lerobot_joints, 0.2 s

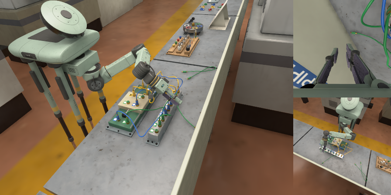R joints -47 110 72 108 111 83 57, 834 -72 214, 75 7 -66, -58 55 -60, 24. Torso joints 596. Base. Camera 1083 -825 893, -39 67 -63, 90 43 -9
{"j1.pos": -46.7, "j2.pos": 110.3, "j3.pos": 71.9, "j4.pos": 107.5, "j5.pos": 110.8, "j6.pos": 83.2, "j7.pos": 56.6, "grip.pos": 20, "t1.pos": 595.5, "forward.pos": 0.0, "left.pos": 0.0, "turn_left.pos": 0.0}

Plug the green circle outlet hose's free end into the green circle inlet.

{"j1.pos": -47.5, "j2.pos": 109.7, "j3.pos": 74.3, "j4.pos": 107.9, "j5.pos": 111.6, "j6.pos": 79.6, "j7.pos": 66.2, "grip.pos": 20, "t1.pos": 595.5, "forward.pos": 0.0, "left.pos": -0.1, "turn_left.pos": 0.0}
